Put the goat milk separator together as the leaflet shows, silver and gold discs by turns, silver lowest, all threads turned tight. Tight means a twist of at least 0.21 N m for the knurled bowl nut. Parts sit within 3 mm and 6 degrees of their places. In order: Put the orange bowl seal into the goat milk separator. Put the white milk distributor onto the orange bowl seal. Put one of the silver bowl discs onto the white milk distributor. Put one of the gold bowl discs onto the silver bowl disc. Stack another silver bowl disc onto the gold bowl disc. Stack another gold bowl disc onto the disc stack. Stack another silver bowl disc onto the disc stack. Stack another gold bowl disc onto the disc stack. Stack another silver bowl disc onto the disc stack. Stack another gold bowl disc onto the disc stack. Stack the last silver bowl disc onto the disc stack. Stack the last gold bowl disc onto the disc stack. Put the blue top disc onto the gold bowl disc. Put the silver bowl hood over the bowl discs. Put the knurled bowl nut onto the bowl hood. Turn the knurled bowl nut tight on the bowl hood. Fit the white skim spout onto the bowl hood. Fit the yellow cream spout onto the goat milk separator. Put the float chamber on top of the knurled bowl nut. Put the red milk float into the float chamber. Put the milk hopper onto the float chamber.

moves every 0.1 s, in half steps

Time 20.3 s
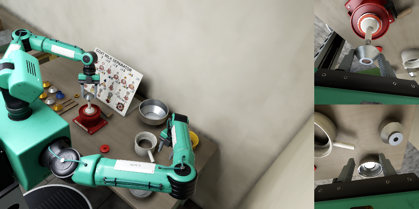C543 R553764437485597482580501440058e550690356 L441745509505591458599501514056e346693549

R595528437496500501500
R570524452
R544518470498500500500
R520508487 L496500501
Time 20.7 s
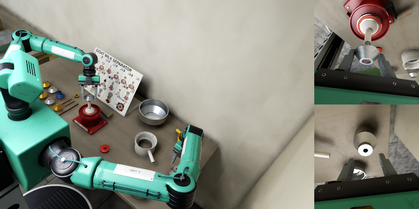C543 R569770426484597480580501440058e549694350 L441746509506591458599500514056e347693549

hold
hold
hold
hold
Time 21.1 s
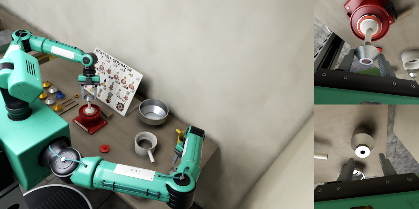C543 R570770426484597479580500440058e549694351 L441746509506591458599500514056e346693549

hold
R496498503
R492496503 L496498501
hold
R496498501
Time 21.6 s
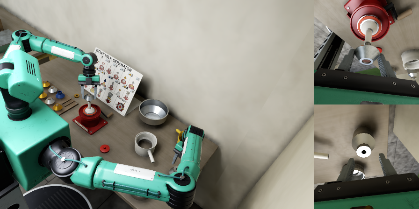C543 R569770426484597479580500440058e549694351 L441746509506591458599500514056e346693549

hold
hold
L498516500
L498534500
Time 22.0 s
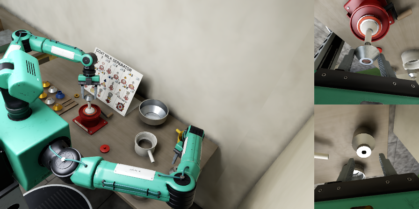C543 R570770426484597479580500440058e549694351 L441747509506591458599500514056e346694549

L496554499
L496566499e506528503
L498572498e508528503
L498570498e508528503
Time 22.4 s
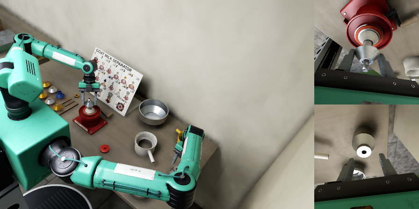C543 R570770426484597479580500440058e549694351 L441761509506591458599500514056e347699550

L498558498
L498542500
L496524501
L498508500500500500512
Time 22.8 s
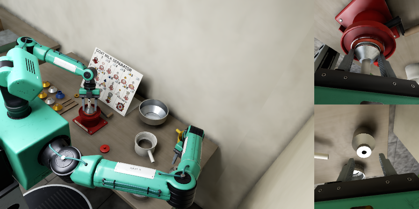C543 R570771426484597479580500440058e549693352 L441771509505591458599500514056e348704550

hold
hold
hold
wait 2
L495484511
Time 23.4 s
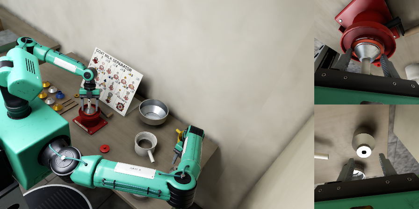C543 R570770426484597479580500440058e549692351 L441771509505591458599501514068e348704550

L493466525
L491444541
L485432554
L463430570
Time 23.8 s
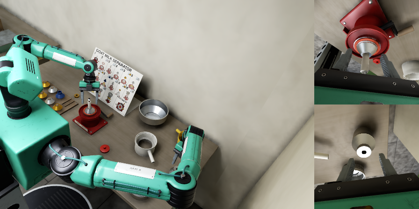C543 R570770426484597479580500440058e549692351 L439761517505591458599500514068e344700549

L435438575500500500503e432474489
L402468566
L375500549
L363526534
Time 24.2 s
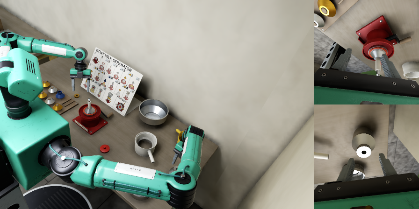C543 R570770426484597479580500440058e549693351 L421754531506590458599500514071e325698545

L362538524
L363546514
L364548508e391516438
L366550506e396510431
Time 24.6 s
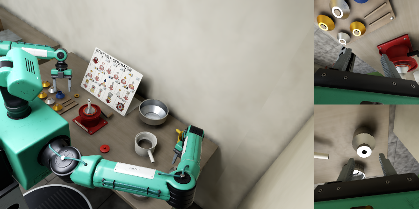C543 R569770426484597479580500440058e549693351 L392763535506591458599500514071e299703534

L365550504
L365550500
L365548498
L371546499
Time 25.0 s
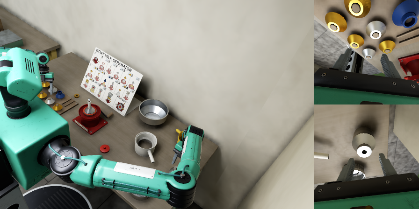C543 R569770426484597479580500440058e550692352 L363774535506591458599500514071e279705516

L381542498
L411534498
L445524497
L476512499
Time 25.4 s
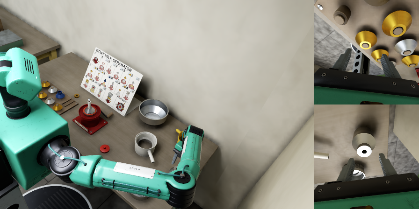C543 R569770426484597479580500440058e550692352 L344781535506590458599500514071e270704505

hold
R500498498
hold
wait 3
L502498498
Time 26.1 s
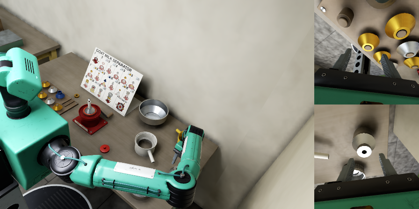C543 R569770426484597479580500440058e550692352 L343782535505591458599501514071e270704504

hold
hold
hold
Re500512502 L500508498e498516500
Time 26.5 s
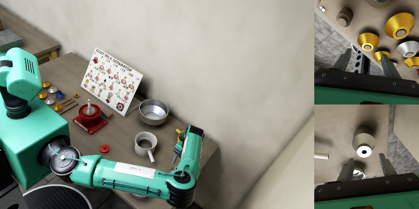C543 R569770426484597479580500440058e550692352 L344782535505591458599501514071e270704504

L498520498e500514502
L498532498500500498500
L500538498
L500534498
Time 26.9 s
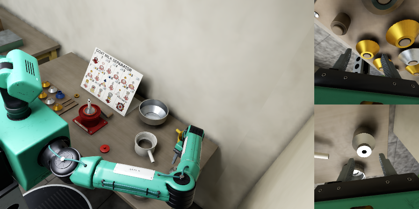C543 R569770426484597479580500440058e549694351 L343789535506590458599500514071e271706505

L500524498
L500512500
hold
L498500498
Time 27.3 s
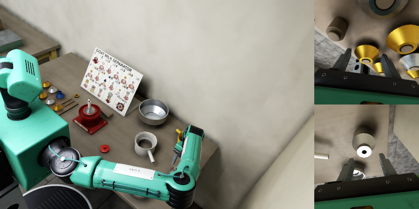C543 R569770426484597479580500440058e549694351 L344792535506590458599500514071e272706507

L498500498502500500482
hold
L500498498
hold
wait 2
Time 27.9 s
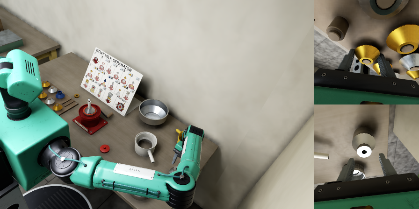C543 R569770426484597479580500440058e549694351 L343792535506591458599500514056e271706506

L500482498
L502462498
L513438494
L533424490
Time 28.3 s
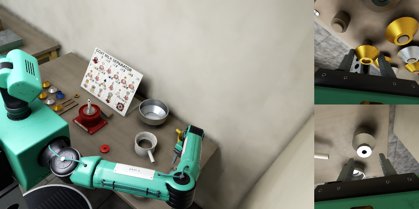C543 R569770426484597479580500440058e549694351 L345785535506591459599499514056e270706505

L564418483
L592422476
L607426470
L611430467
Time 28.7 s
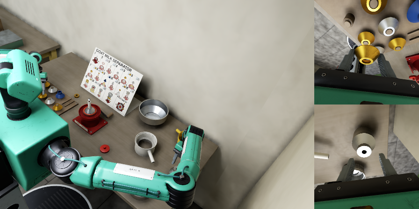C543 R569770426484597479580500440058e549694351 L362768530506591459599500514056e276706512

L611434467
L613436469
Re501500504 L615438469e589484579
L615438469e599478576
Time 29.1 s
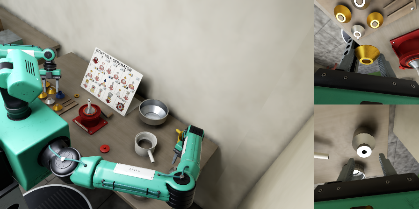C543 R569770426484597479580500440058e549694351 L386755524506591459599500514056e292705528

L615440469e608472570
L615442467
L615446467
L617450466
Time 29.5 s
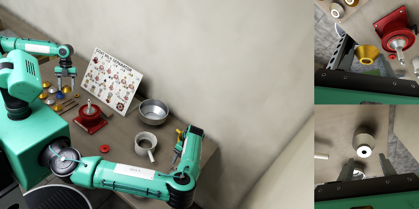C543 R569770426484597479580500440058e549694351 L411743518506591459599500514056e315699542

L621460466500500500500e631470541
L619474466e629474531
L601506470e608490520
L576534478
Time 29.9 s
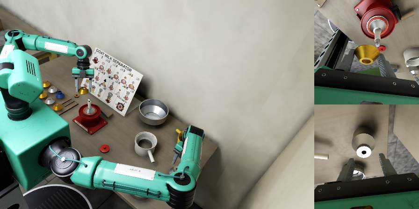C543 R570771426484597479580500440058e549694351 L435738511505591458599501513056e341694548

L541546489
L514542496
L498526500
hold
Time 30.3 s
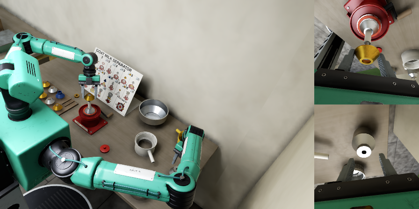C543 R570770426484597479580500440058e549694351 L441746509505591458599500513056e347697549

hold
hold
hold
hold
L496498501
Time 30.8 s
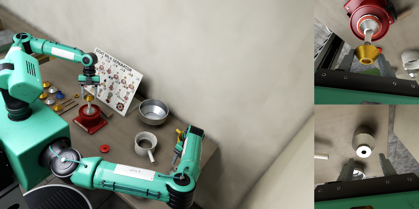C543 R570770426484597479580500440058e549694351 L441746509506591458599500514056e346697549

hold
L496498501
hold
hold
L496514499
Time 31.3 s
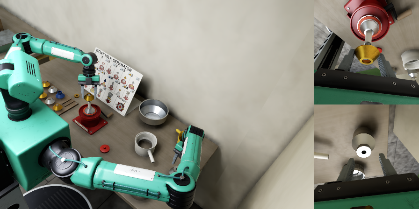C543 R570770426484597479580500440058e549694351 L441747510506591459599500514056e346697549

L496532499
L498552498
L498564500
L498572500
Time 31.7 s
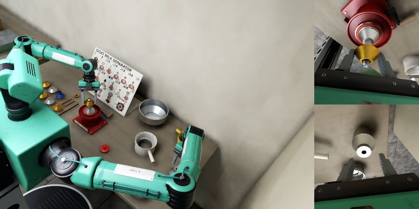C543 R570770426484597479580500440058e549694351 L441758510505591458599500513056e346702550

L496570499e504526503
L498556498
L498538498
L498522498
